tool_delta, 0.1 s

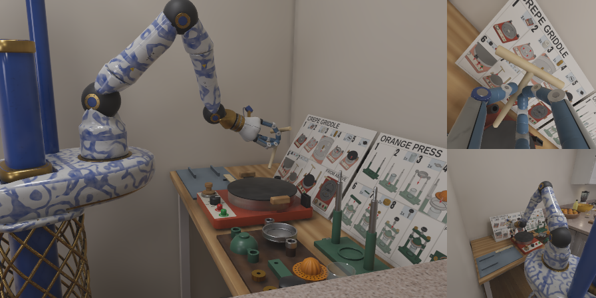R 185 261 1303, 86 42 29, 42 -26 -87, 6, tips 0 -16 146, 6 6 143, -7 6 143. Base. Camera 462, 0 22 98, 100 0 0

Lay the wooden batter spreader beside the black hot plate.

R497514501493520521494t500507497i496495497m503496498
